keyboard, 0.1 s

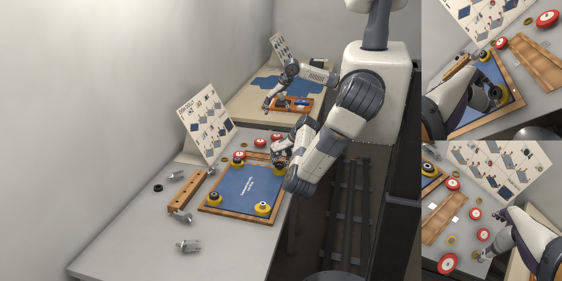R 301 661 1654, 23 97 -9, -90 24 35, 96, tips 15 -12 123, 21 106 124, 4 106 125, -13 107 122, -28 104 102. L 263 781 1351, 0 100 0, 94 0 -35, 20, tips 15 -22 124, 15 -68 125, 7 -45 63, -10 -43 56, -22 -42 51. Base. Camera 847, -2 44 90, 100 4 0

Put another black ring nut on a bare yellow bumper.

L> f1 x15
